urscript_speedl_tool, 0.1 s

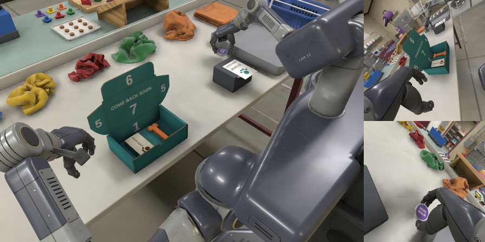R 177 709 1185, 0 100 0, -96 0 30, 41, tips 15 18 124, 24 74 126, 6 73 125, -10 41 57, -22 41 52. L -244 591 471, 1 100 9, -22 9 -97, 52, tips 15 -13 125, 24 -80 125, 6 -80 125, -10 -40 66, -21 -39 60. Base. Camera 1555, 0 69 72, 100 0 0

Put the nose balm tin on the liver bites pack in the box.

speedl(in_tool([0.152, -0.065, -0.189, -0.04, 0.08, -0.17]), a=5) # right
rq_move(186) # right
set_thumb([0.000, 0.000, 0.000]) # right
set_index([0.000, 0.000, 0.000]) # right
set_middle([0.000, 0.000, 0.000]) # right
set_ring([0.000, 0.000, 0.000]) # right
set_little([0.000, 0.000, 0.000]) # right
speedl(in_tool([0.000, 0.000, 0.000, 0.00, 0.00, 0.00]), a=5) # left
rq_move(117) # left
set_thumb([0.000, 0.000, 0.000]) # left
set_index([0.000, 0.000, 0.000]) # left
set_middle([0.000, 0.000, 0.000]) # left
set_ring([0.000, 0.000, 0.000]) # left
set_little([0.000, 0.000, 0.000]) # left
set_base([0.000, 0.000, 0.00])
